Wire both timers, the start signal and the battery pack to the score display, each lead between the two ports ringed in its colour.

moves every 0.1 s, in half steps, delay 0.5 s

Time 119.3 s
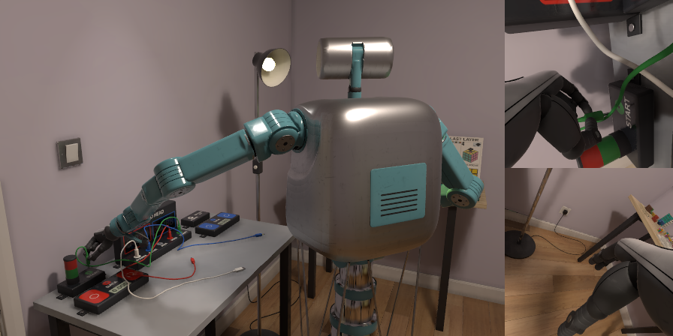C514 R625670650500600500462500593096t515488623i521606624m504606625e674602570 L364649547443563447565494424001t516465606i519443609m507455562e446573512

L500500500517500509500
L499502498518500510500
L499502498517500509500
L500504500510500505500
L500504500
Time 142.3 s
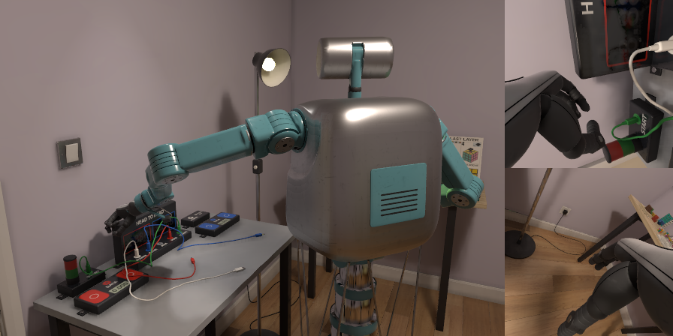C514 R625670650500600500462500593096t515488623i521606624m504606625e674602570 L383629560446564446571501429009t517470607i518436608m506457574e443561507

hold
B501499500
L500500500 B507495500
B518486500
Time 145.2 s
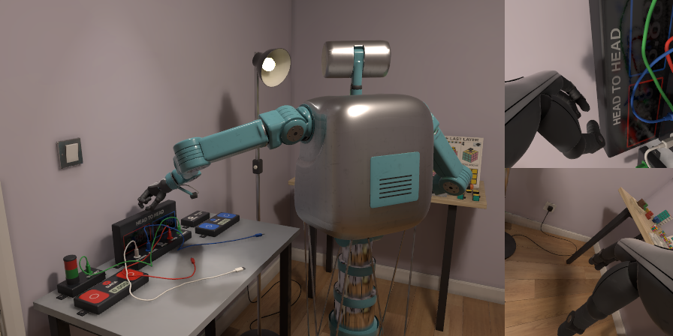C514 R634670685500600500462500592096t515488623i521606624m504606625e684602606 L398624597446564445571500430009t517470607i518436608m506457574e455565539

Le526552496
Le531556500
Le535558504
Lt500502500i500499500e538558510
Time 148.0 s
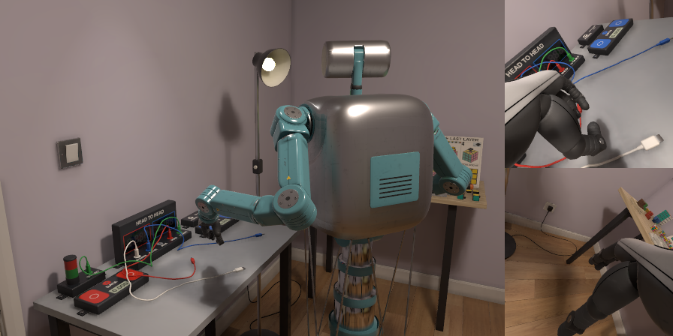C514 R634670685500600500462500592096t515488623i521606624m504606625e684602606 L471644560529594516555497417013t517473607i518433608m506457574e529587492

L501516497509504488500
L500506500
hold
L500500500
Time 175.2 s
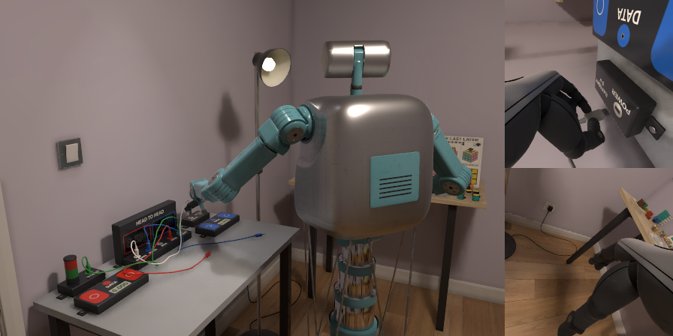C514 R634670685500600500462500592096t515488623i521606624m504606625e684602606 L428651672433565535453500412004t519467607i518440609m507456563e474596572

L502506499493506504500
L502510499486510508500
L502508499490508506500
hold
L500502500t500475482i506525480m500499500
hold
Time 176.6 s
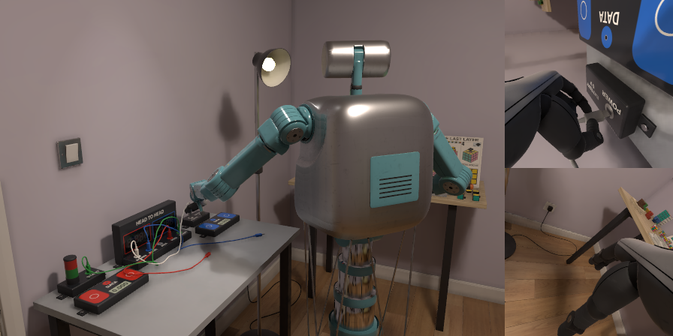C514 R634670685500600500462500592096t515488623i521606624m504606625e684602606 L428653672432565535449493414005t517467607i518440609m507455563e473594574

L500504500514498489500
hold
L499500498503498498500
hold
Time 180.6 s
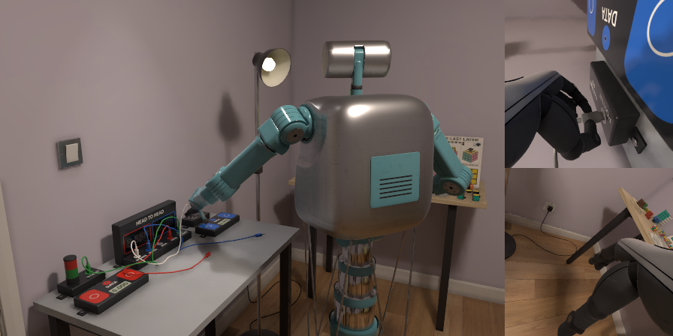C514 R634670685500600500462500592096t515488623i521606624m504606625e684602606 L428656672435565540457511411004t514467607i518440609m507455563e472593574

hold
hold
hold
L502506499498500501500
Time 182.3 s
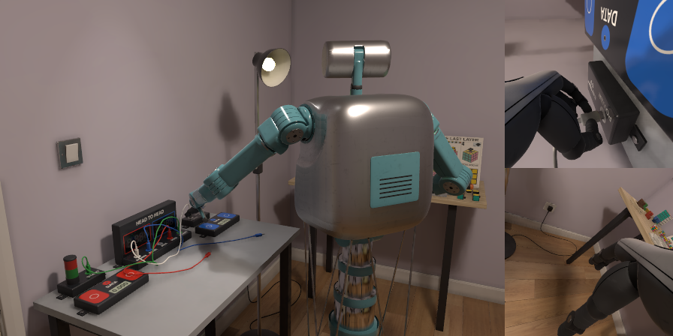C514 R634670685500600500462500592096t515488623i521606624m504606625e684602606 L428656672435566538456509410005t517467607i518440609m507455563e472593574

hold
hold
Lt503483491i503518488
Lt501496498i501505498
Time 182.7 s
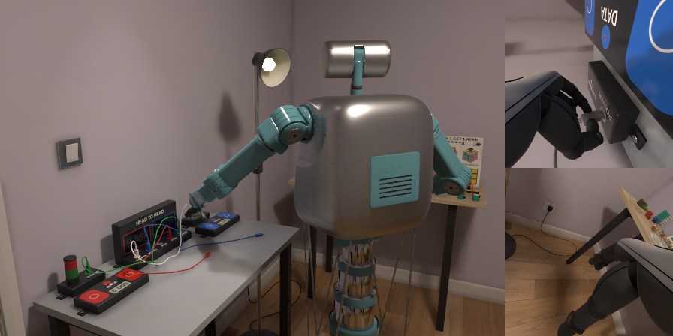C514 R634670685500600500462500592096t515488623i521606624m504606625e684602606 L428656672435566538456508410005t517467607i518440609m507455563e472593574

Lt500501500i500499500
Lt500502500i499498500
Lt500502500i499497500
Lt500503500
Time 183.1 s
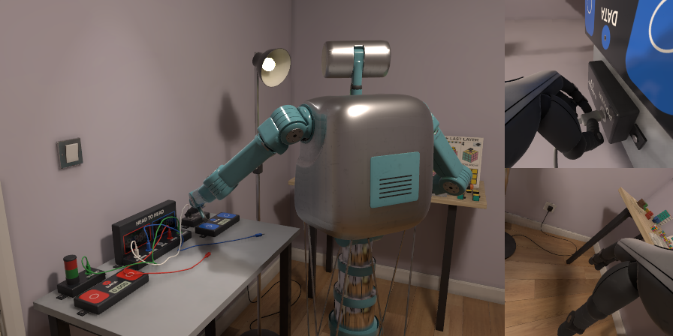C514 R634670685500600500462500592096t515488623i521606624m504606625e684602606 L428656672435566538456508410005t518467607i519440609m507455563e472593574

Lt499506501i499494499m500501503
Lt499504499i499495499m500501507
Lt500502499i500497499m500502507
Lt501498499m499500506
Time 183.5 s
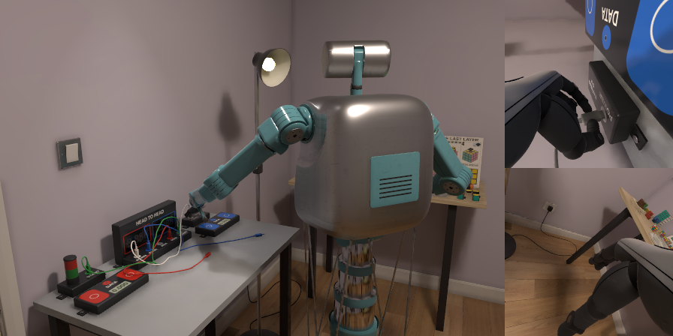C514 R634670685500600500462500592096t515488623i521606624m504606625e684602606 L428656672435566538456509410007t518469607i518439609m507455563e472593574

Lm499500504
L498500501m500500503
L499498503m500500502
L497494502
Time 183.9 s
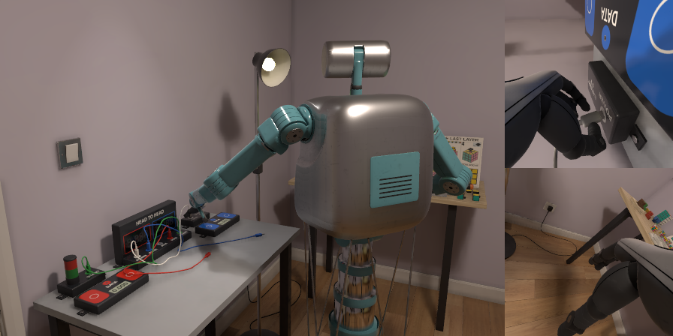C514 R634670685500600500462500592096t515488623i521606624m504606625e684602606 L428656672435566538456509410014t517474607i517433608m507456568e472593574

L497494502m500500501
hold
L500498500t499500500
hold
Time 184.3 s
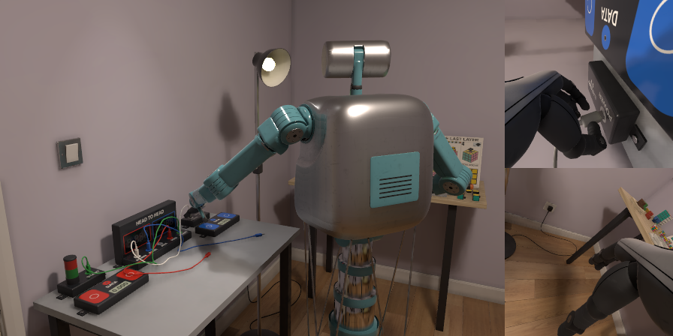C514 R634670685500600500462500592096t515488623i521606624m504606625e684602606 L428656672435566538456508410012t518472607i518433608m506457573e472593574

hold
L498500501t500496500i500504500
Lt500495500i500505500
Lt500499500i500505500
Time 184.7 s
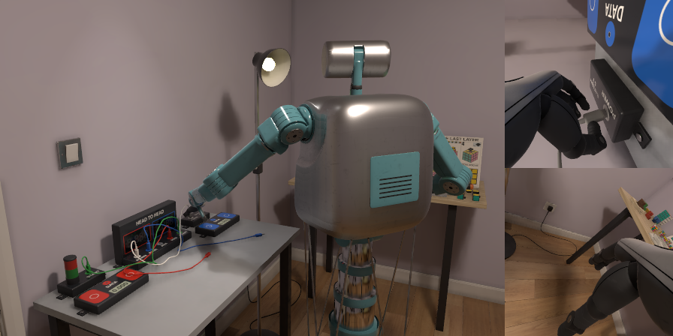C514 R634670685500600500462500592096t515488623i521606624m504606625e684602606 L427655673435566538456509410012t518472607i518433608m506457574e472592574

Lt500502500i500505500
Li500505500
Li501505500
Li501506500
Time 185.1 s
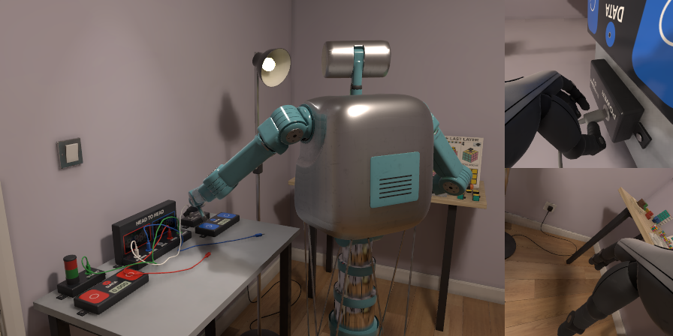C514 R634670685500600500462500592096t515488623i521606624m504606625e684602606 L427655673435566538457509410010t517471607i518435608m506457574e472592574

Lt501495498i501504498
Lt502484493i503512492m500500497
Lt503476487i505519485
Lt503475485i506523481m500500497
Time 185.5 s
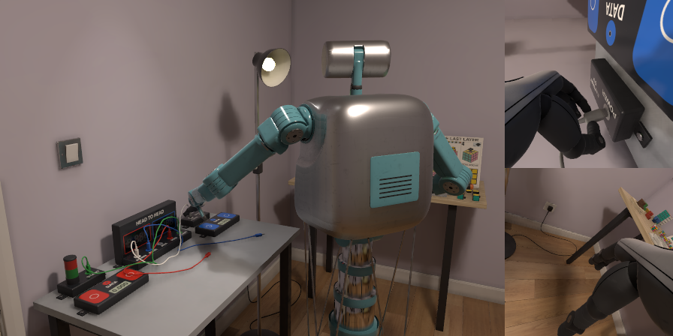C514 R634670685500600500462500592096t515488623i521606624m504606625e684602606 L427655673435566538456509410008t517472607i518441608m506457574e472592574

Lt503475484i506525480m500500497
L501502502t503474483m500500497
L502504503m500500497
Li506526479m500500497
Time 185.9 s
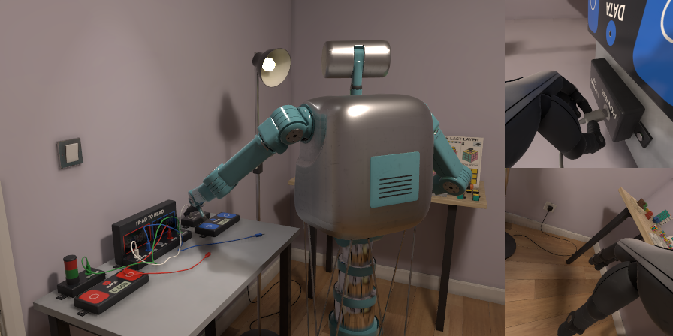C514 R634670685500600500462500592096t515488623i521606624m504606625e684602606 L427655673435566538456509410005t518469607i518442609m506457573e472592574

L504506502
Li506526478m500500497
L504506502
Lm500500497
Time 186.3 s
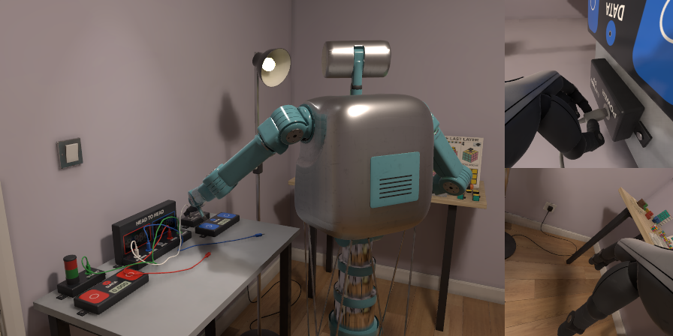C514 R634670685500600500462500592096t515488623i521606624m504606625e684602606 L427654672435566538456509410004t518468607i518442609m506456569e472592574

hold
hold
Lm500499499
L504506500
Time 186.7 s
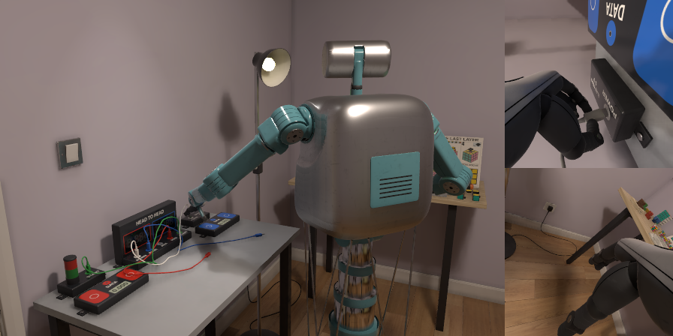C514 R634670685500600500462500592096t515488623i521606624m504606625e684602606 L427654673435565538457509410004t517468607i518441610m506456566e472592574

L506508499
L507510500
L509512499502502499500
L506516499503500498500
L504518500503500498500e515514505
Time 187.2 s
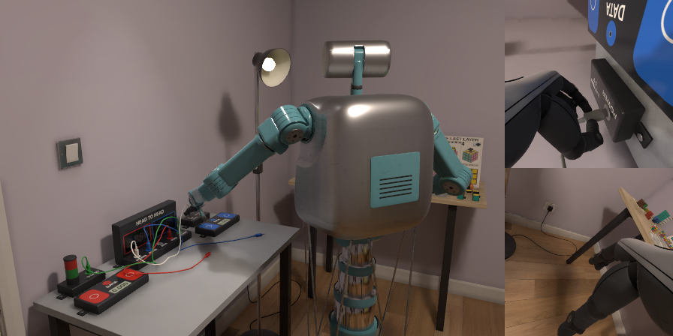C514 R634670685500600500462500592096t515488623i521606624m504606625e684602606 L427654673435565538457509410004t517468607i518441610m506456563e472592574

L506520499504500495500
L508522498504502495500
L508526498502502496500
hold
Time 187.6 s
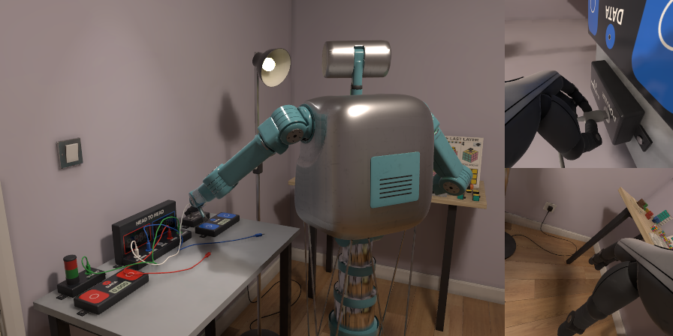C514 R634670685500600500462500592096t515488623i521606624m504606625e684602606 L428655673435565539457511411004t515467607i518441610m506455563e471592574

hold
L509514499500500500500
hold
L509512499
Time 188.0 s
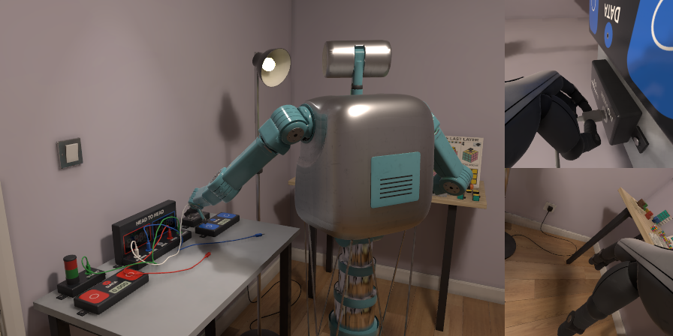C514 R634670685500600500462500592096t515488623i521606624m504606625e684602606 L427656673436565542457515411003t514467606i518441610m506455563e476596575

hold
hold
L505506501496502500500t506478485i506525480
L503502501492502502500t506481488i505522484m500499500
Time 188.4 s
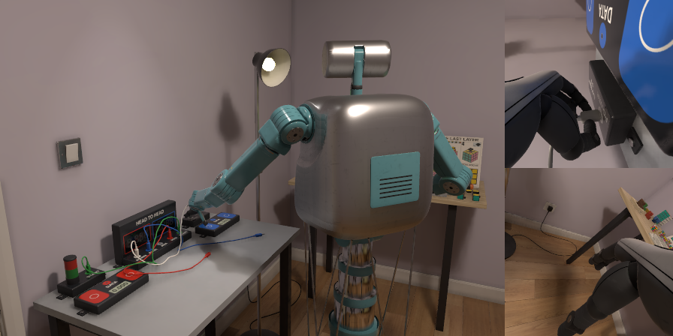C514 R634670685500600500462500592096t515488623i521606624m504606625e684602606 L427657673436564542457515411003t514467606i518441610m506455563e478597575

L501498502492500502500t505485491i504519487
L500496500494500501500t504488493i503516490e469466502
L499498498t504490493i503514491e480478502
Lt502491494i502513492e493492500
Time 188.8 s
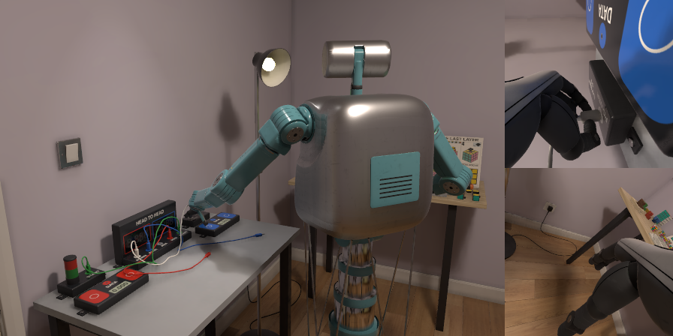C514 R634670685500600500462500592096t515488623i521606624m504606625e684602606 L427657673436565541457514411003t514467607i518441610m506455563e477597575

Lt502492495
Li502512493
Lt501493496
L500498500i502511494
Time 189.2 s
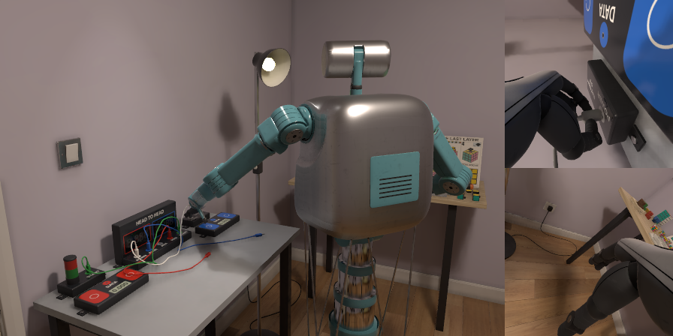C514 R634670685500600500462500592096t515488623i521606624m504606625e684602606 L427656673435565538456509410004t516467607i519441610m506455563e471591576

L498496501t501493496
hold
L498496501
Li502510494
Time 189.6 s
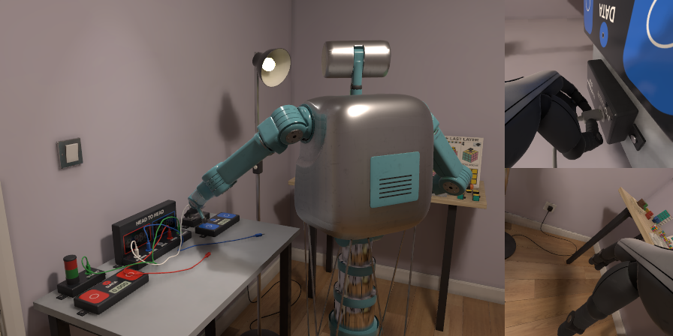C514 R634670685500600500462500592096t515488623i521606624m504606625e684602606 L427656672435566538456509410004t517467607i518441610m506455563e471591575

Lt500494496
hold
hold
Lt500487492i503516490m500501501
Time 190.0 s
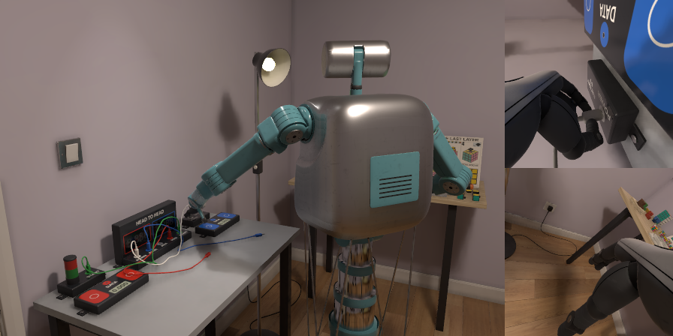C514 R634670685500600500462500592096t515488623i521606624m504606625e684602606 L427656673435566538456509411005t517468607i518441610m506455563e470590575

L501500502t501479486i505523483m500501502
L503500505t502475483i506526480m500500501e511512503
L502504499t503474482i505527479e525528499
L501508497502500499500m500500499e528530500
L501510497503500498500e522522501
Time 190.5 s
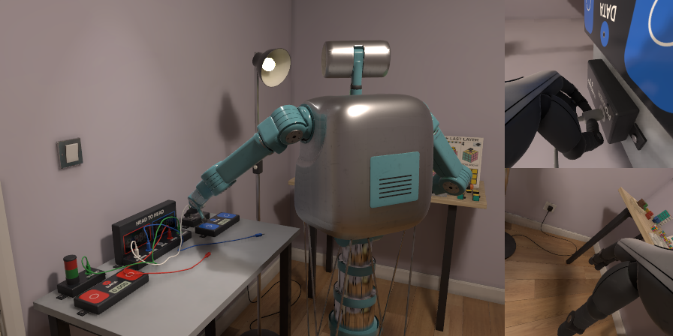C514 R634670685500600500462500592096t515488623i521606624m504606625e684602606 L427656673435565538456509410005t517468607i518441609m506455563e470590575

L501510497e513514502
Le507506500
hold
hold
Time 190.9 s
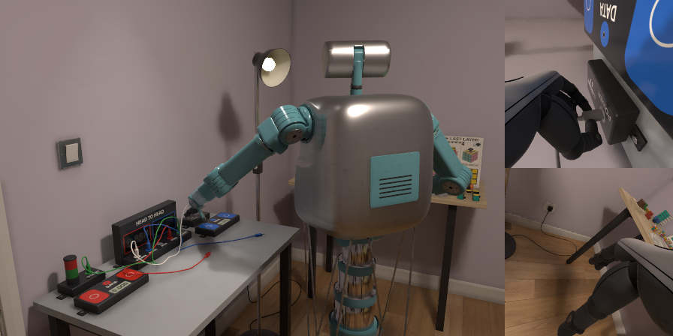C514 R634670685500600500462500592096t515488623i521606624m504606625e684602606 L427656673435565539457510410004t516467607i518441610m506455564e474594575

L503504501496500500500
L502500499494500501500
L502496499
L502492499
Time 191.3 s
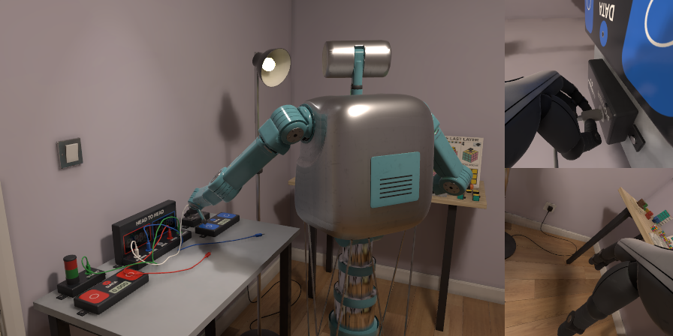C514 R634670685500600500462500592096t515488623i521606624m504606625e684602606 L427657673435565540457512411003t515466606i518441610m506455563e476595576

L502492499
hold
hold
hold
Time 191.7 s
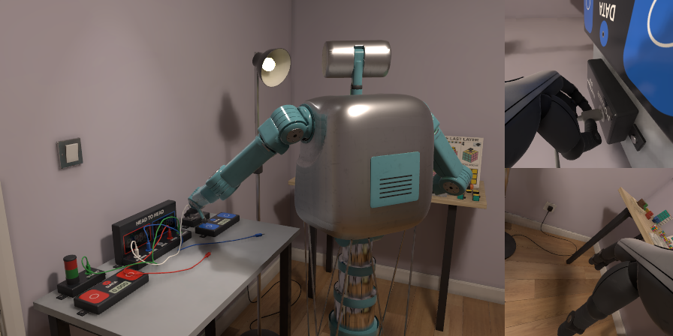C514 R634670685500600500462500592096t515488623i521606624m504606625e684602606 L427657673435566538457509410003t515466607i518441610m506455563e473593575

hold
L500498500t502481489i504521486
L500502500t500494497i501507497
Lt500501500i500499500
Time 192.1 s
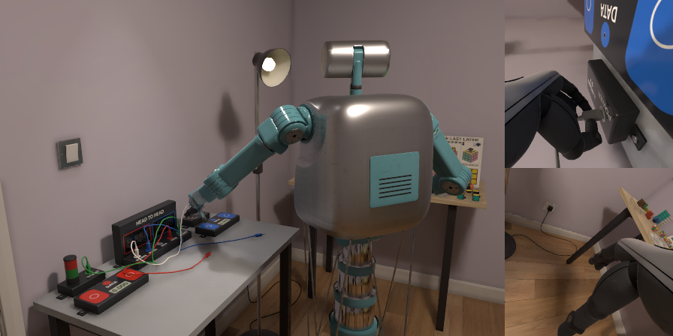C514 R634670686500600500462500592096t515488623i521606624m504606625e684602606 L427656673435566538457509410003t516467607i518441610m506455563e472593575

Lt500502500
Li500498500
Lt500502499i499498499
Lt500506501i499493499m500501502
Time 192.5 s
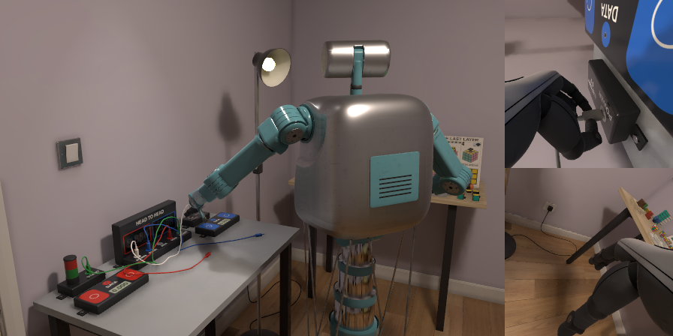C514 R634670685500600500462500592096t515488623i521606624m504606625e684602606 L427656673435565538457509410003t516467607i518441610m506455563e472593575

Lt501509500i499492497m500501506
Lt501504499i500496498m500502507
Lt501499499m500500506
Lt501497499i500501500m500500505
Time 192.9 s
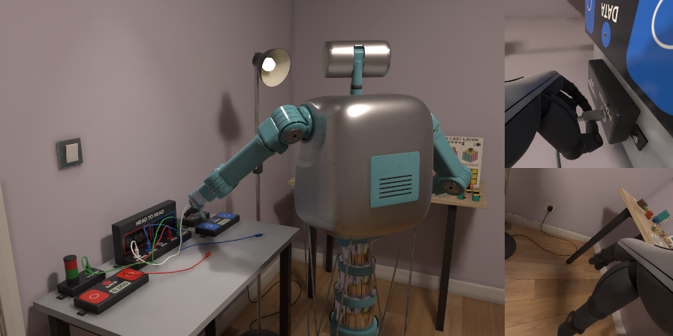C514 R634670685500600500462500592096t515488623i521606624m504606625e684602606 L427656673435566538457509410007t516469607i518438610m506455563e472592575

L503502501i500501500m500500503
Lm500500503
Lm500499503
Lm500499502
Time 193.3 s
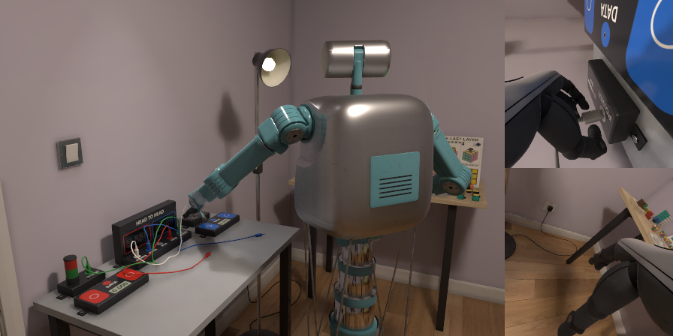C514 R634670685500600500462500592096t515488623i521606624m504606625e684602606 L427656673435566538457509410015t516475607i517432608m506457570e472592575

hold
L500498500
L503494498e495498491
L504494495
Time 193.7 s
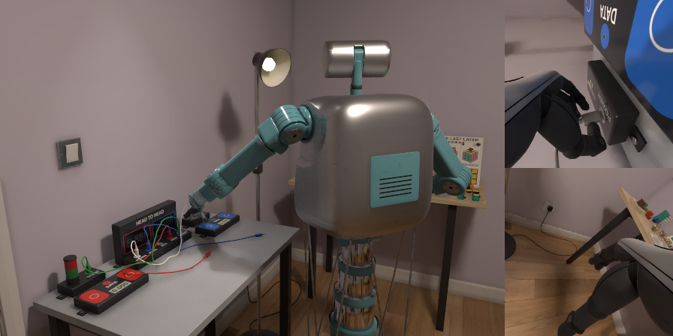C514 R634670685500600500462500592096t515488623i521606624m504606625e684602606 L428656673435566538457509410013t517473606i517433608m506457574e473593575

hold
hold
hold
hold
hold
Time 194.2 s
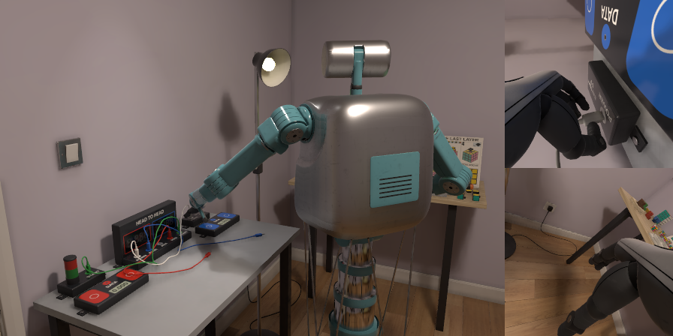C514 R634670685500600500462500592096t515488623i521606624m504606625e684602606 L428656672435566538457509410013t517473606i517433608m506456575e472593574

L501498502
hold
hold
hold
L498498501t501495500i501505500
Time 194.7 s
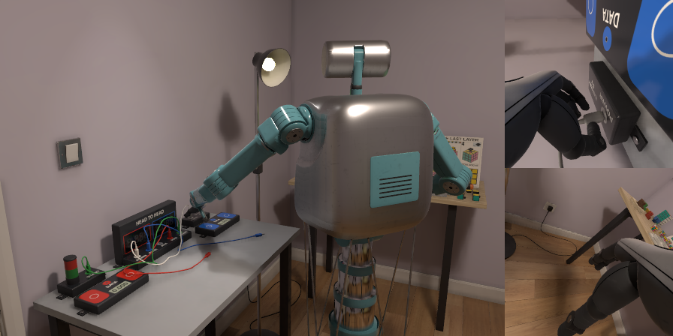C514 R634670685500600500462500592096t515488623i521606624m504606625e684602606 L428656672435566538457509410013t517473606i517433608m506456575e472593574

hold
L496498500i500505500
L494498501t499503500i500505500
L495498503i500505500
Li501505500
Lt500498499i500502498m500500499
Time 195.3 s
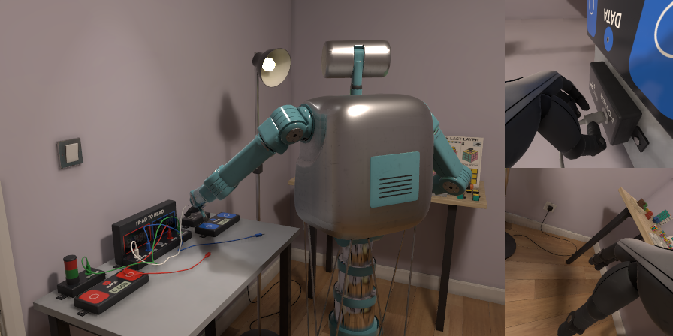C514 R634670685500600500462500592096t515488623i521606624m504606625e684602606 L428655672435566538457509410010t517471606i518436608m506456575e472593574

Lt501493498i501504497m500500497
L500502500t501490496i501507495
L502504499t501490496i502509495m500500497
L503508501t501490496i502510495m500500497e492490507
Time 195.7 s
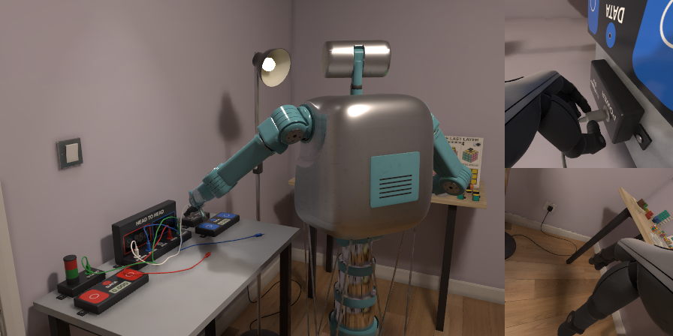C514 R634670685500600500462500592096t515488623i521606624m504606625e684602606 L427655673435566538457509410008t517472606i518441608m506456575e471591575

L503510501i502511495m500500497
Lm500500497
Lm500500497
hold
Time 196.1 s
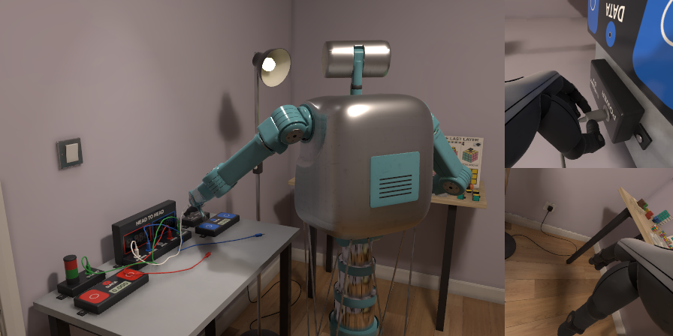C514 R634670685500600500462500592096t515488623i521606624m504606625e684602606 L427655673435566538457509410005t517469606i518441608m507456572e471591575

Lm500500497
Lt503489495i503514492m500500497
Lt504482490i505521486
L503510498t504477486i505525481m500499498
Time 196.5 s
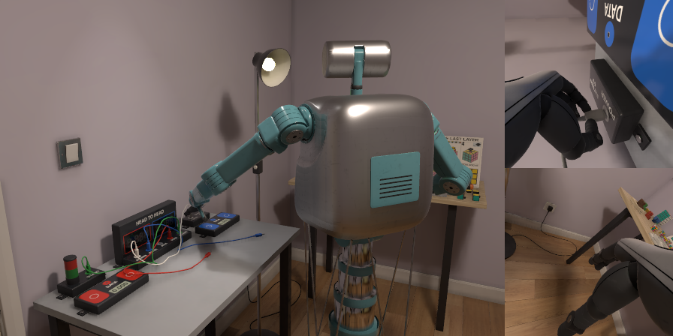C514 R634670685500600500462500592096t515488623i521606624m504606625e684602606 L427655673435565538457509410004t516467606i518440609m507456568e470590575

L505510497i505525481
L506510499t505476485i506526480
L510512501502502499500
L509518499e486476515
L506522499501500497500e486474520
